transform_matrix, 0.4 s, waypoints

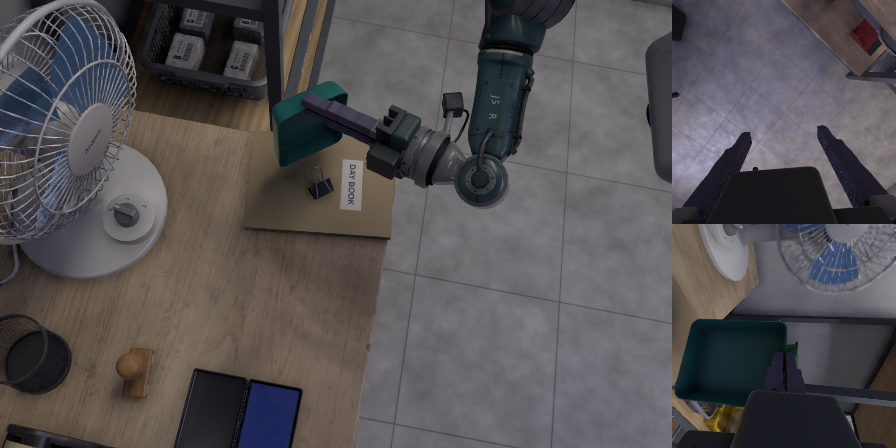R 320 -328 179, 41 -90 -14, -2 -16 99, 2. L 305 298 245, 0 0 -100, 0 -100 0, 80. Camera 582 27 897, -25 -27 -93, -82 57 6
right matrix: 0.911 -0.016 0.412 0.320 0.404 -0.164 -0.900 -0.328 0.082 0.986 -0.143 0.179; gripper: 0.002
left matrix: 1.000 0.000 0.000 0.305 0.000 -1.000 -0.001 0.298 0.000 0.001 -1.000 0.245; gripper: 0.080

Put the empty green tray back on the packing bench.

right matrix: 0.936 -0.089 0.340 0.325 0.277 -0.407 -0.870 -0.347 0.216 0.909 -0.356 0.194; gripper: 0.000
left matrix: 1.000 0.000 0.000 0.305 0.000 -1.000 0.000 0.298 0.000 0.000 -1.000 0.244
